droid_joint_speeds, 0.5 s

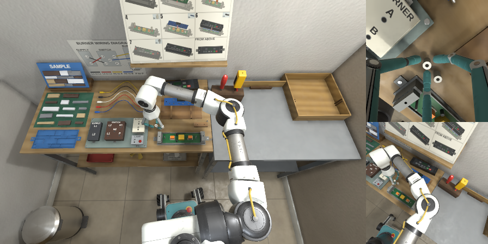R joints 90 12 -86 76 -96 92 -37, 555 80 21, 0 0 -100, 19 -98 0, 26, tips 0 -19 200, 17 10 199, -17 10 199. Torso joints 300. Camera 107 -13 954, 43 -6 -90, -15 -99 0

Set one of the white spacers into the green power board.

[0.00, 0.00, 0.00, 0.00, 0.00, 0.00, 0.00, 0.93, 0.000, 0.016, 0.000, -0.012, -0.008, 0.000, 0.012, -0.007, 0.000, 0.000]
